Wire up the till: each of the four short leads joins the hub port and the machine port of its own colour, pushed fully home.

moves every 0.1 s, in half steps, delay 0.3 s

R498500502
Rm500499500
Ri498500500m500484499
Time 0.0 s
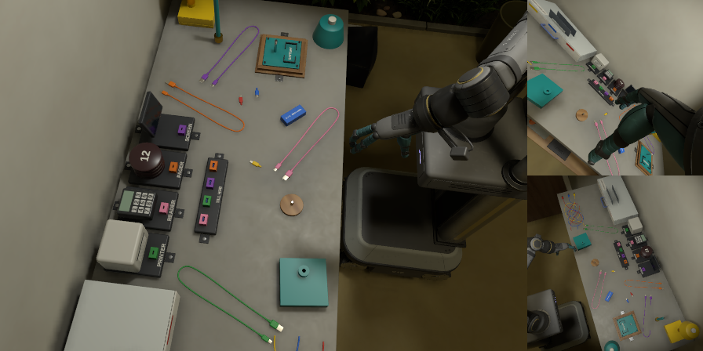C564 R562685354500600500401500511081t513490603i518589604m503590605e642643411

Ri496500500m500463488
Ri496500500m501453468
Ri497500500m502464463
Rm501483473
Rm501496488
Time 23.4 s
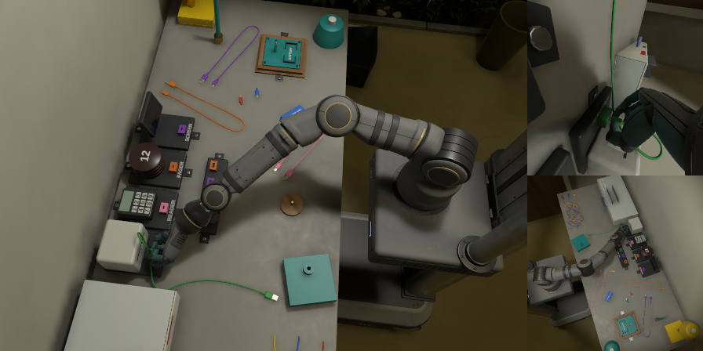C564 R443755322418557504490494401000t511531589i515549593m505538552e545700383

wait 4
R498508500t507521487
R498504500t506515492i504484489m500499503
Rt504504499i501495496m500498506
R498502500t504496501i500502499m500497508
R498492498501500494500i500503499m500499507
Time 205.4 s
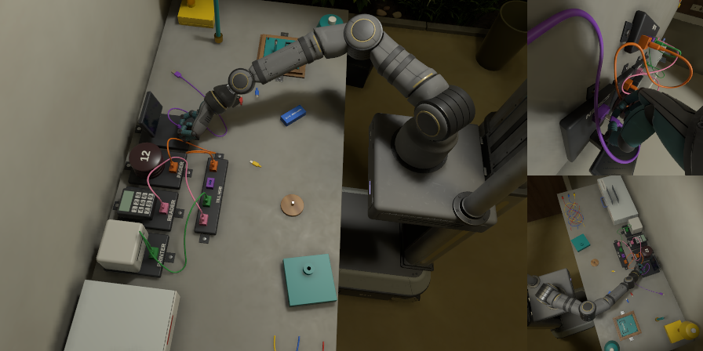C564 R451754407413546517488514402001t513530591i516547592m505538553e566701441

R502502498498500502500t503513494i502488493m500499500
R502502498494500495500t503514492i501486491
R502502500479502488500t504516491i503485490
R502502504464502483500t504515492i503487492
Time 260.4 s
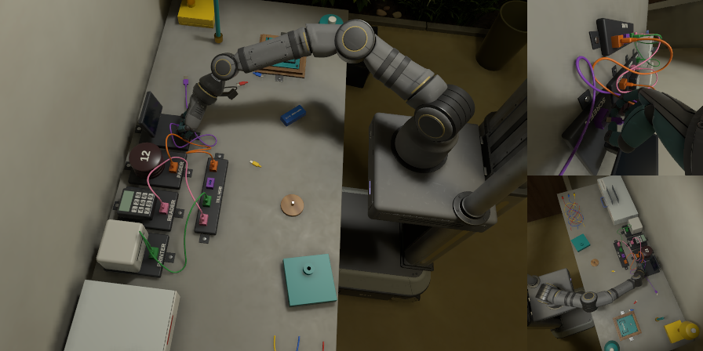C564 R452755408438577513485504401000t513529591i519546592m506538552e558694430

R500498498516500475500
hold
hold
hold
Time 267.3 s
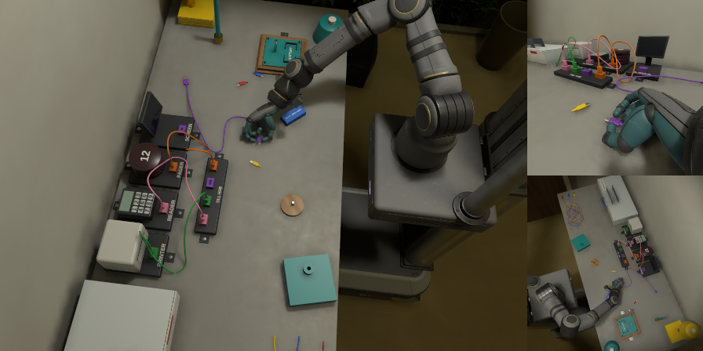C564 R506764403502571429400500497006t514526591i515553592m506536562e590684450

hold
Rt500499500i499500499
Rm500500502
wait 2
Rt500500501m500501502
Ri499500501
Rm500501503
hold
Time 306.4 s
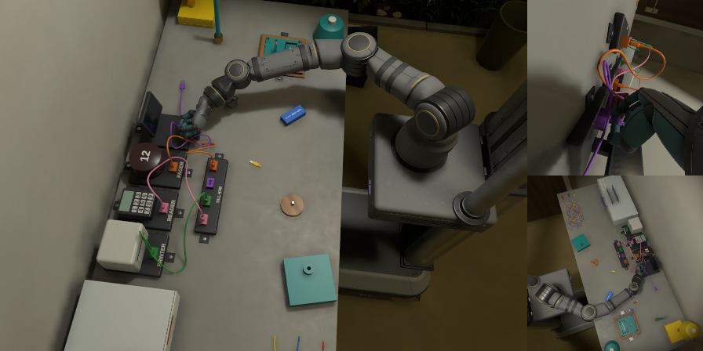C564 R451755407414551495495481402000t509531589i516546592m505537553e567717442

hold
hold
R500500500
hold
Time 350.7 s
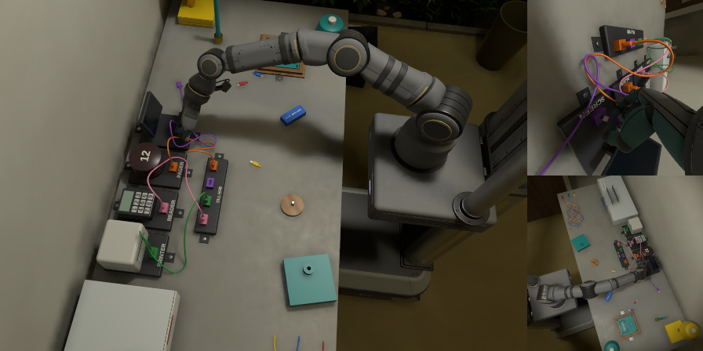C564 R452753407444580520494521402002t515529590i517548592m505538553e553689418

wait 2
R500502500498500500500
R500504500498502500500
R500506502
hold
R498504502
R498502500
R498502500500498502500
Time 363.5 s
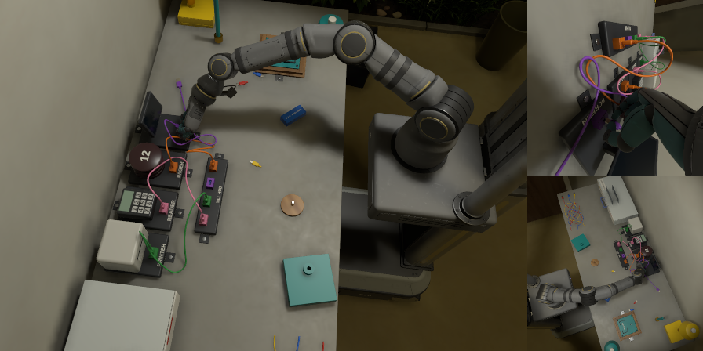C564 R452754407437576515487509401002t514528591i515547593m505538553e557689425

R500500500514504499500
R500500500524508498500
R500500498524508498500
R500500498516506499500
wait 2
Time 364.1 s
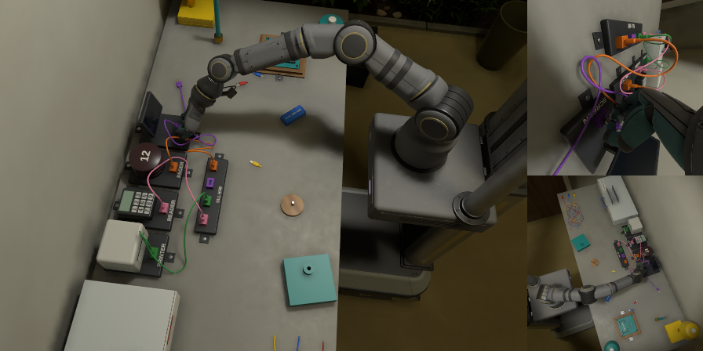C564 R452754407438576522485516402002t514528591i515547593m505538553e557687424

hold
hold
hold
hold
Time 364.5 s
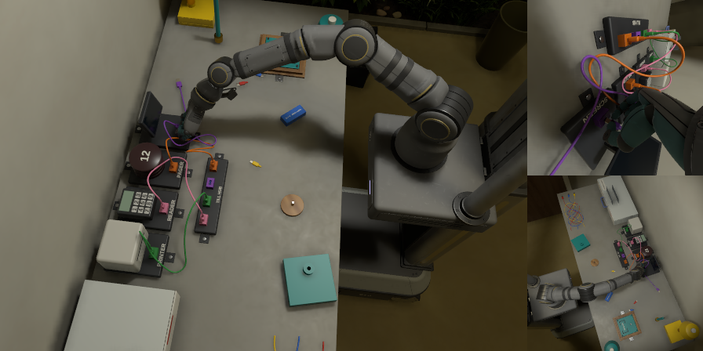C564 R452754408439575527483521404002t514528591i515547593m505538553e556684421

R500500498
R500502498
hold
R500502500
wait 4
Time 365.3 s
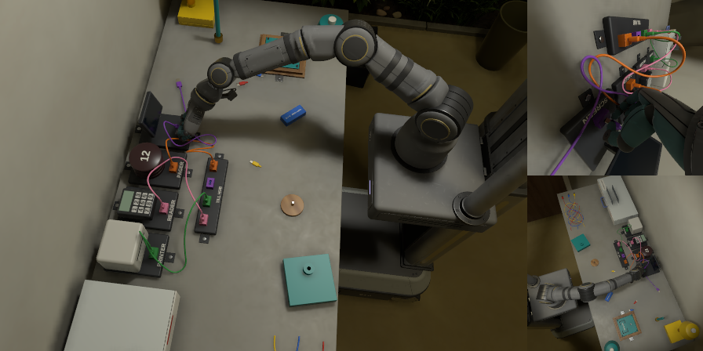C564 R452755407439575527483521404002t514528591i515547593m505538553e556684421

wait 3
R502500500
R504500500
hold
R504500502t501507496i501493496
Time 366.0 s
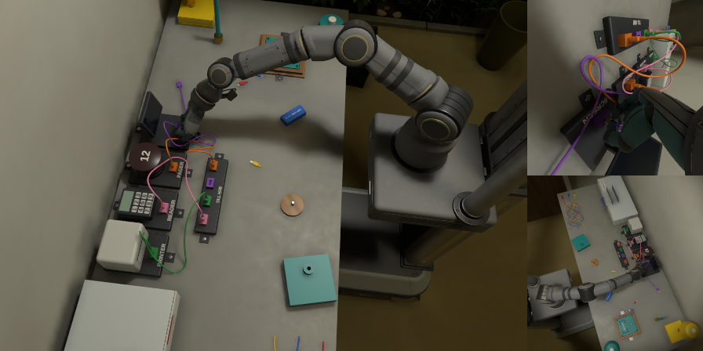C564 R452755407439575527483521404002t514528591i515547593m505538553e556685421

Rt501506497i501494497
R502500502t501507496i501493496
Rt501506497i501494497
hold
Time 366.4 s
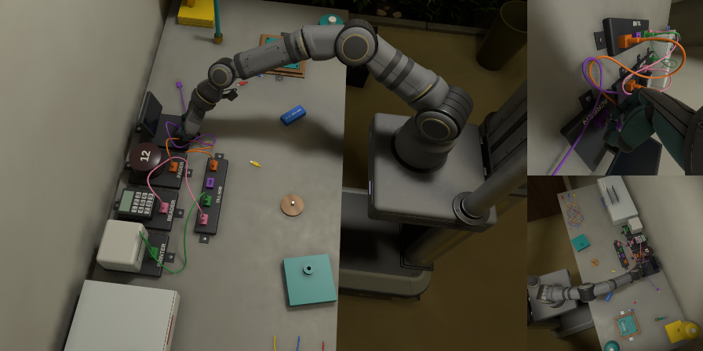C564 R453755407439575527483521404002t514528591i515547593m505538553e556684421

hold
hold
R502502502499500512500
R504504502498500524500
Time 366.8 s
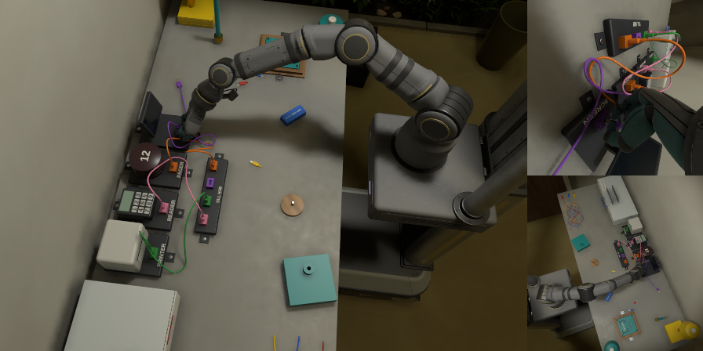C564 R453755407439575527483521404002t514528591i515547593m505538553e556684421

R508504501497500534500
R508504501495500539500t502507497i501493496
R506500502496500530500t502508497
Rt503509496i502492495
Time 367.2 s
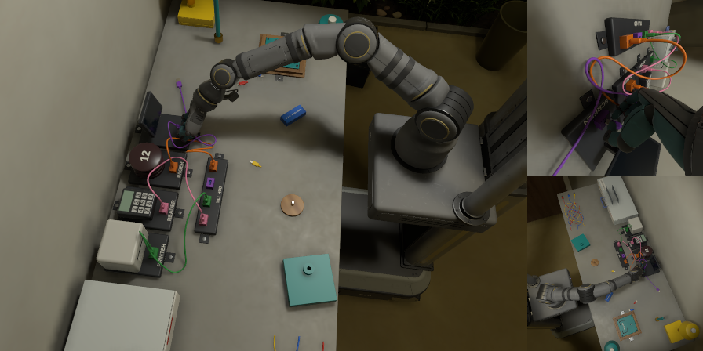C564 R453755407436572526482520404002t513528591i515547593m505538553e558684423

Rt502510495i502491494m500500499
Rt502509495i502492495
Rt502506497i501494497
Rt501506497
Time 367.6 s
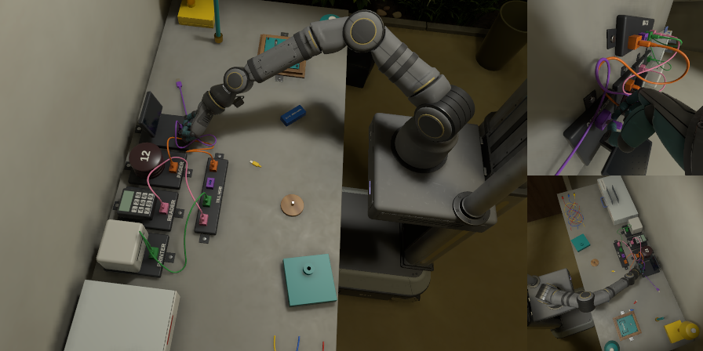C564 R454755407425561525479515403002t513528591i515547593m505538553e562687432

R500500500i500495497m500500501
hold
hold
hold
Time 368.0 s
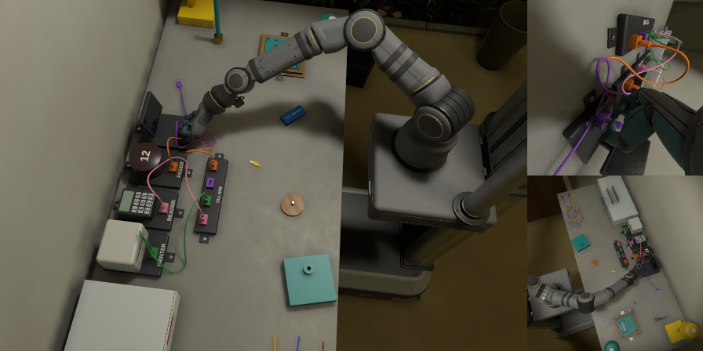C564 R454755407424560525479514403002t514528591i516547593m505538552e563687433

hold
R502500500
R504500498
hold
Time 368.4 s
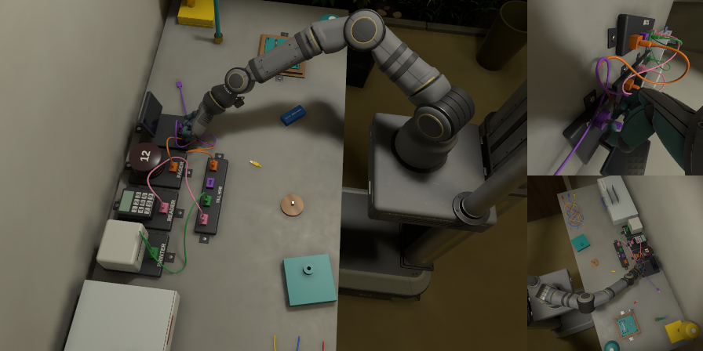C564 R454755407424560525479514403002t514528591i515548593m505538553e563687433

hold
hold
hold
hold
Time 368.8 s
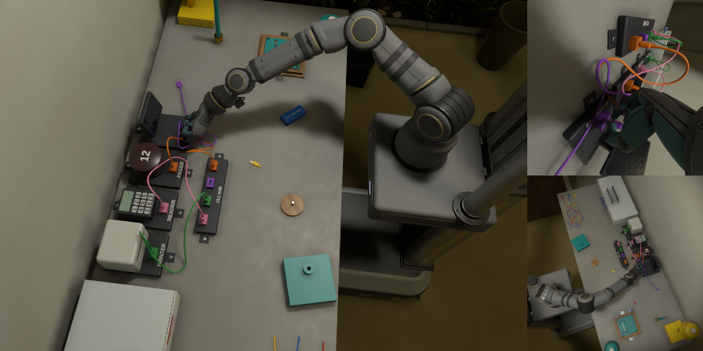C564 R454755407424560525479514403002t514528591i515548593m505538553e563687433

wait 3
R500500502
hold
R500502502
hold
R500504502
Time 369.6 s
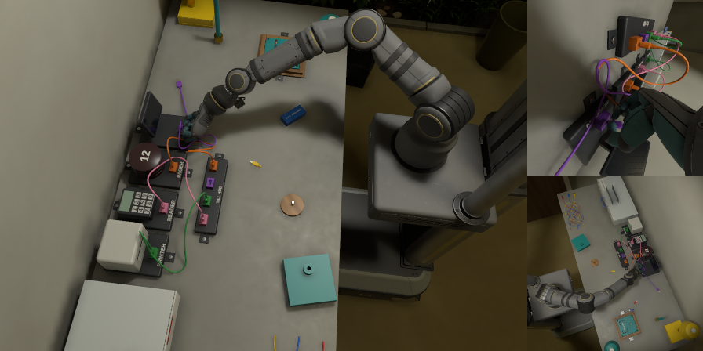C564 R454755407424560525479514403002t514528591i515548593m505538553e563687433

Ri501494497
hold
hold
Rt502507496i502493496
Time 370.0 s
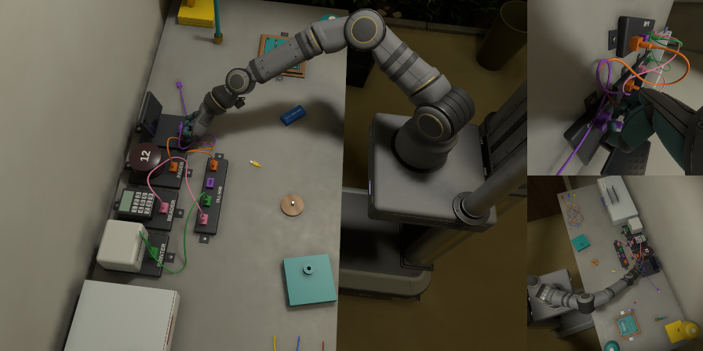C564 R454755407424560525479514403002t514528591i515548592m505538553e563687433

Rt502508496i502492496
Rt502509496i502491495m500500499
R500500500t501508496i500492495
Rt501509496i500491495
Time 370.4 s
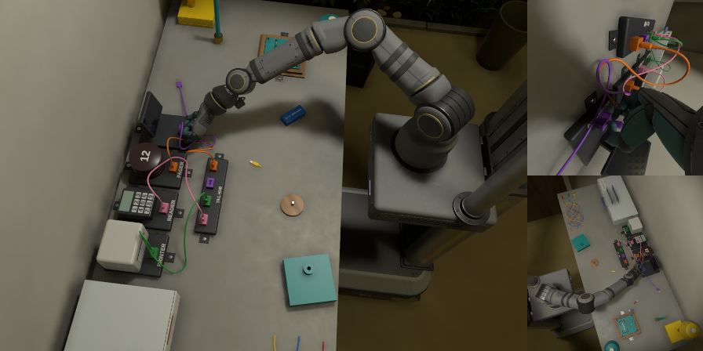C564 R454755407424560525479514403002t514528591i515548593m505538553e563687433

Rt502510495
Rt501508496i501493496
Rt501506497i501495497
R500498500m500500501
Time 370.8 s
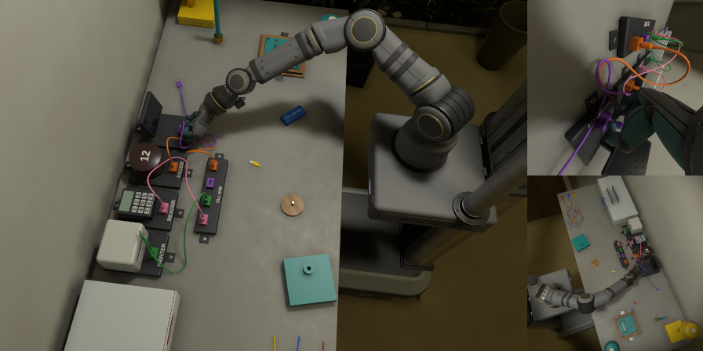C564 R454755407424560525479514403002t514528591i515547592m505538552e563687433

R500492500
R500482500
R502468504500502498500
R508458505497506492500
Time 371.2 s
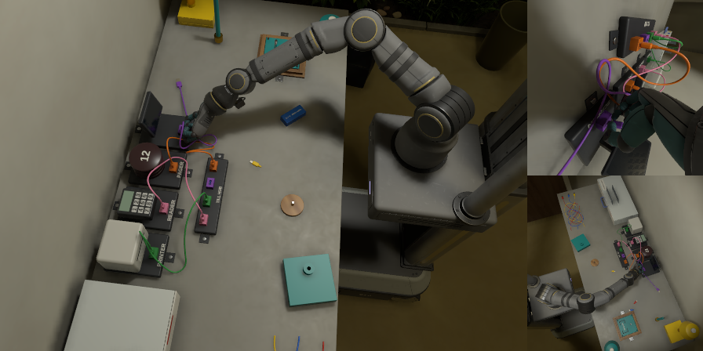C564 R454755407424560525479514403002t514528591i515547593m505538553e563687433

R521452514494516480500
R536452525489526469500
R559454539483538459500
R581456552478546454500e536404445
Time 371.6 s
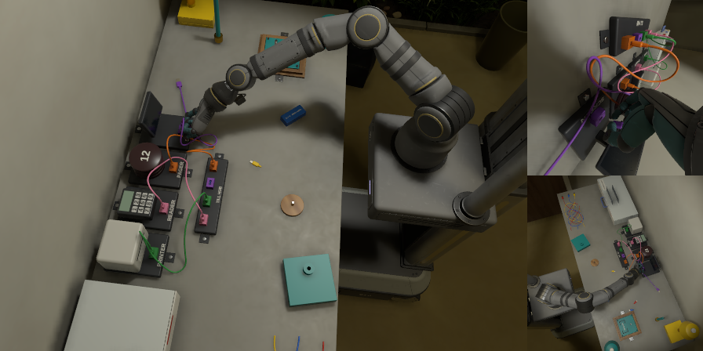C564 R455751408426561526478514403002t514528591i515548593m505538553e564684432

R595462552472550450500t501507497i501494496
R602468548468552450500i501493496
R606478539464554453500t502508496i502492495
R605486533462554455500t502509495i502491495
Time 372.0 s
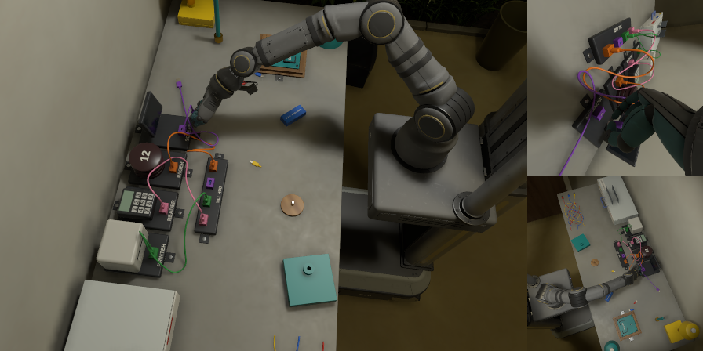C564 R465745414446578532463512408002t514528591i515548593m505538553e567671425

R605494528460554457500t502510495m500500499
R602500520457554459500t501511495i501490495
R597508514455554462500
R591514511451554466500
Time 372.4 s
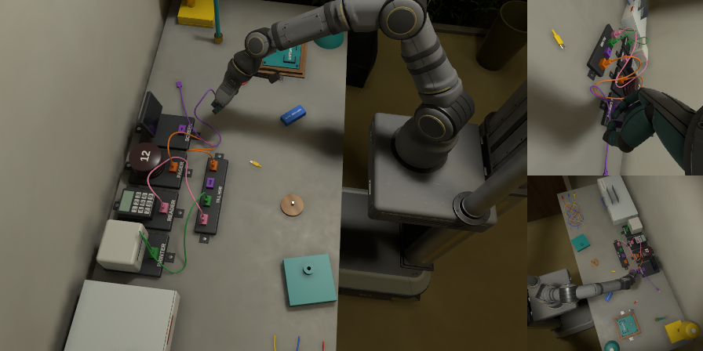C564 R482742419475593527441508420002t514528591i516547592m505538553e574660420

R583522507449554470500t501508496i501492495
R575526504448554472500t501505497i501494496
R564532501448554476500m500500501
R552536498446552478500
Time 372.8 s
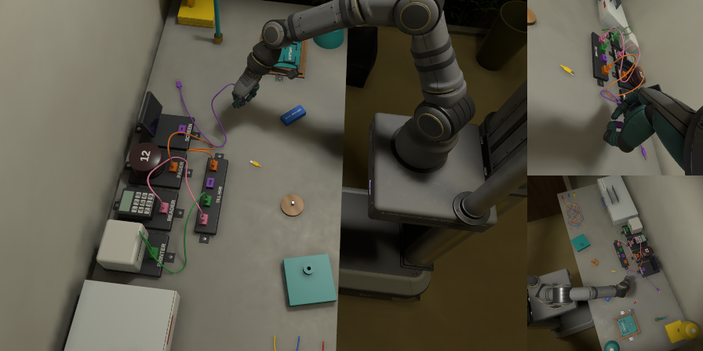C564 R497743421500600507421504439002t514529591i515548593m505538552e581656419

R540540497446552482500i501495497
R526544498445552484500
R510546497445552488500
R494548498447550492500
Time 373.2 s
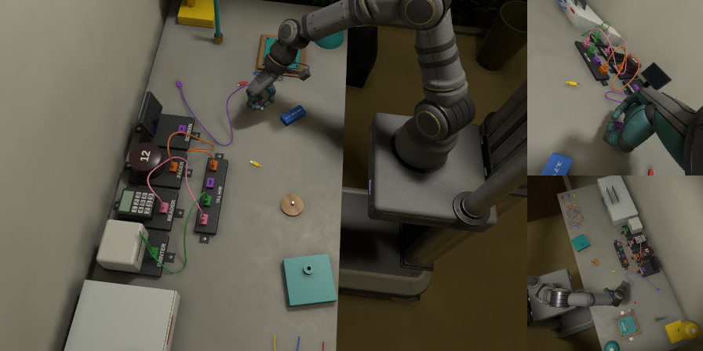C564 R507747420510598481408501460002t514528591i515547593m505538553e584655422

R486548499450546496500
R484548501454542498500
R488548501462536499500
R494548502470528500500
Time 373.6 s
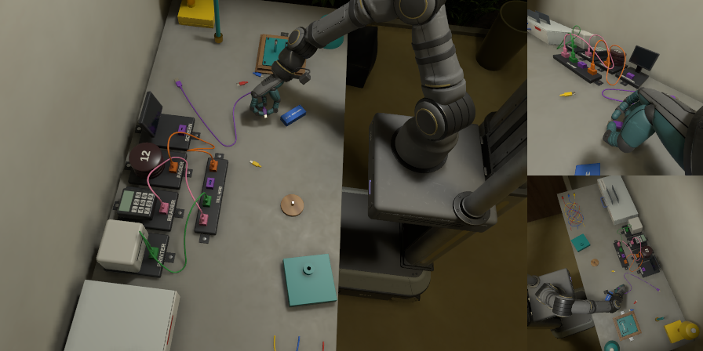C564 R509755419505585448401500490002t514528591i515547593m505538553e585660429

R498536502482518501500
hold
hold
R500504500
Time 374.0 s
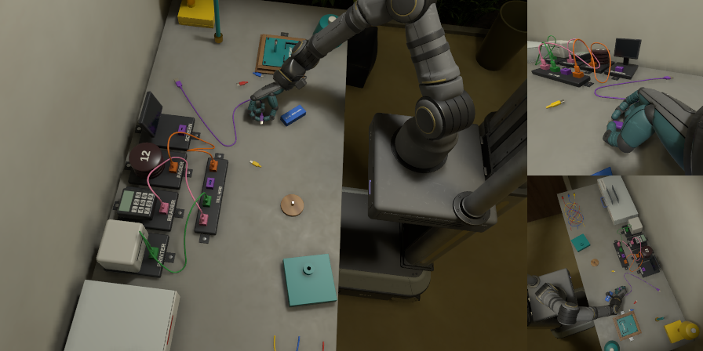C564 R507762418495573432400500508002t514528591i515547593m505538553e585669438

Rt501507497i501494496
Ri501494497
Rt500505498i501495497
R500500502t500502499i500498499
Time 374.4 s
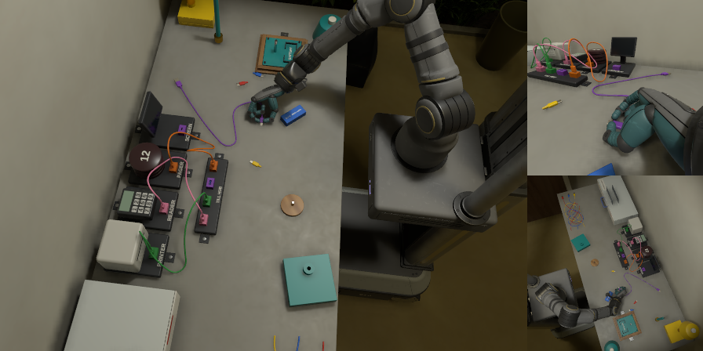C564 R507763418492571430401500511002t514528591i515547592m505538553e585671441

R498498502t500499500i500501500
R498496502t500498500
R498494502t500497500i500503500
R500484504t500497500i499506500m500499503
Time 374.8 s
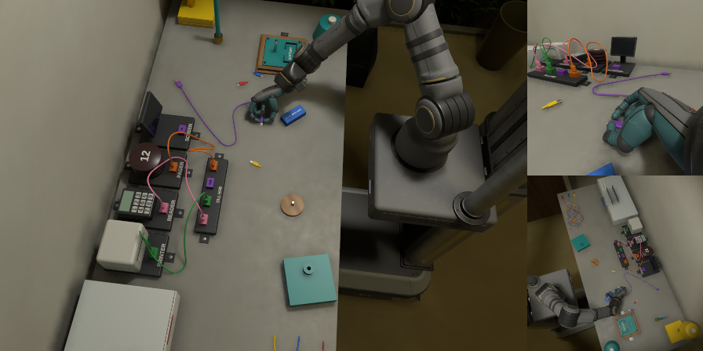C564 R507764418492571430401500511002t515528591i515547592m505538553e585672441

R501470510t500499500m500499506
R504460526i499503500m500499506
R505456542t500501500m500500505
R506470554i500499499m500499503
